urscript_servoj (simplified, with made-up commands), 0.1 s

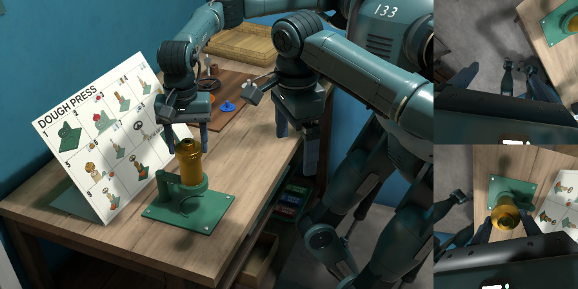R joints 89 6 -87 66 -92 92 167, 529 7 178, 0 0 -100, 95 -30 0, 59. L joints 100 57 -80 119 -76 103 -116, 377 225 275, 0 0 -100, 0 -100 0, 110. Torso joints 383. Base. Camera 660 873 767, -18 -81 -56, -96 27 -8
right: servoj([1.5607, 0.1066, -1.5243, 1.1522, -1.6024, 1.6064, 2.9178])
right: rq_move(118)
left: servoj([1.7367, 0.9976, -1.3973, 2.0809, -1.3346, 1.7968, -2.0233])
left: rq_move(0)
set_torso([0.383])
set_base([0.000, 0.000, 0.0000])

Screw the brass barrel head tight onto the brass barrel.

right: servoj([1.5604, 0.1077, -1.5243, 1.1566, -1.6023, 1.6064, 2.9123])
right: rq_move(92)
left: servoj([1.7371, 0.9978, -1.3970, 2.0817, -1.3343, 1.7970, -2.0226])
